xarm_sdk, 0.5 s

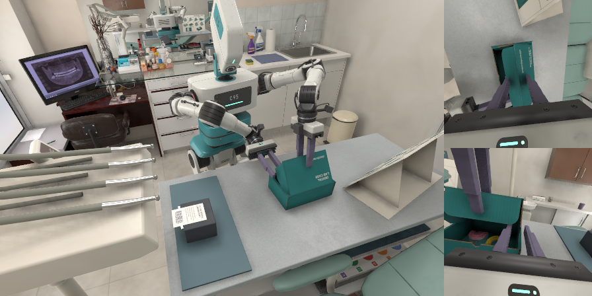R 527 -22 108, 98 -12 -19, -12 -99 0, 34. L 564 74 160, 17 -2 -98, 98 -13 17, 46. Base. Camera 1064 -528 742, -73 36 -58, 47 88 -4
right.set_servo_cartesian([526.6, -22.0, 107.8, -179.3, -79.2, -7.7])
right.set_gripper_position(227)
left.set_servo_cartesian([564.3, 74.0, 159.7, 170.0, 0.1, 82.2])
left.set_gripper_position(307)
base.move(0.0, 0.0, 0.0)

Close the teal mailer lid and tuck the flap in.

right.set_servo_cartesian([497.9, -48.4, 107.9, -180.2, -67.0, -2.2])
left.set_servo_cartesian([565.7, 74.1, 157.7, 169.9, 0.1, 82.3])
left.set_gripper_position(305)
